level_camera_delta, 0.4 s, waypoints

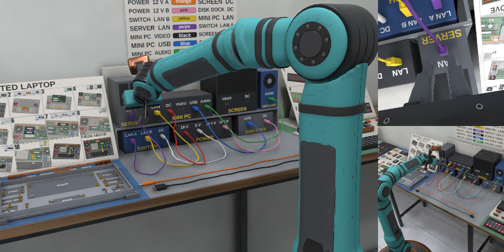R -182 252 1250, -32 52 79, -92 1 -38, 20. Camera 415, -1 24 97, 100 4 0

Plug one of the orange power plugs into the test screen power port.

R654519448496554500500
